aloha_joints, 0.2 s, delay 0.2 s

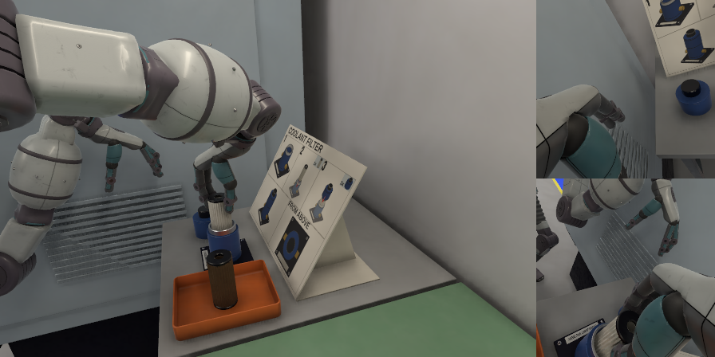R joints -32 122 47 84 -34 70 88, 714 -388 152, 0 0 -100, -14 99 0, 38, tips 22 28 153, 30 88 155, 6 85 155. L joints 55 -24 -22 121 -29 -115 6, 643 -73 161, 0 0 -100, -100 0 0, 119, tips 21 14 152, 30 -130 154, 6 -130 154. Torso joints 404. Base. Camera 332 -1001 481, 62 70 -36, 73 -68 -7
[0.968, -0.410, -0.386, 2.104, -0.504, -2.011, 0.105, 1.00, 0.021, 0.014, 0.152, 0.030, -0.130, 0.154, 0.006, -0.130, 0.154, -0.567, 2.137, 0.817, 1.468, -0.594, 1.228, 1.530, 0.32, 0.022, 0.028, 0.153, 0.030, 0.088, 0.155, 0.006, 0.085, 0.155, 0.404, 0.000, 0.000, 0.000]

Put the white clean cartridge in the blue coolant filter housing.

[0.971, -0.411, -0.386, 2.106, -0.504, -2.014, 0.104, 1.00, 0.021, 0.014, 0.152, 0.030, -0.130, 0.154, 0.006, -0.130, 0.154, -0.625, 2.135, 0.825, 1.468, -0.604, 1.183, 1.502, 0.31, 0.022, 0.027, 0.153, 0.030, 0.089, 0.155, 0.006, 0.086, 0.155, 0.403, 0.000, 0.000, 0.000]
